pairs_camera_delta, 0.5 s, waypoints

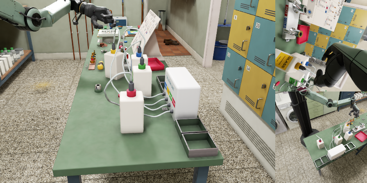R -159 -339 1263, 46 72 -52, 86 -21 46, 23, tips 22 27 129, 23 86 131, 8 52 89, -13 48 80. Camera 516, 0 -90 -45

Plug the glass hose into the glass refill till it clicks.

done
